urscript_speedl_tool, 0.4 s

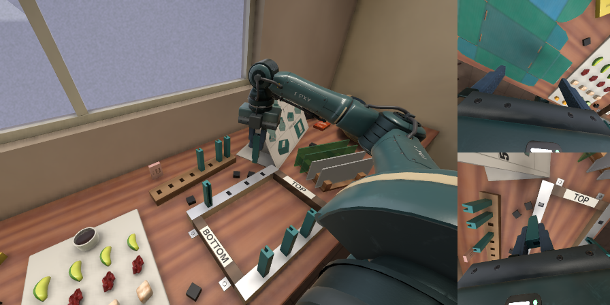R 87 330 492, 0 100 0, 91 0 -41, 20. L -521 272 -88, 0 100 0, 58 0 81, 110. Base. Camera 488, 0 59 81, 100 0 0

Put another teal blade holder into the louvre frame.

speedl(in_tool([0.023, 0.040, -0.004, 0.00, 0.00, 0.71]), a=5) # right
rq_move(255) # right
speedl(in_tool([0.000, 0.000, 0.000, 0.00, 0.00, 0.00]), a=5) # left
rq_move(0) # left
set_base([0.000, 0.000, 0.000])
